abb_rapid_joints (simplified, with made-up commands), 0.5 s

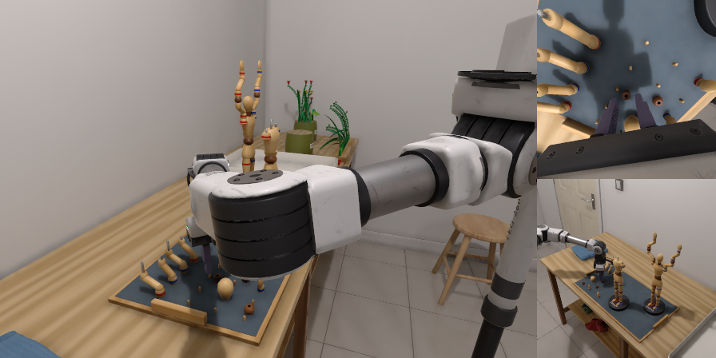R joints -51 87 101 109 96 80 -14, 703 -31 56, -1 -2 -100, -70 -71 2, 29. Torso joints 670. Base. Camera 395 523 486, 30 -89 -34, -94 -33 1
MoveAbsJ [-51.2,86.5,101.1,109.2,96.2,80.1,-14.0], v10, fine, tool0;
g_MoveTo 29.3;
Set_torso [669.6];
Set_base [0.0,0.0,0.0];

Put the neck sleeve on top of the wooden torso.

MoveAbsJ [-50.7,84.5,103.8,108.0,98.8,78.0,-14.0], v60, fine, tool0;
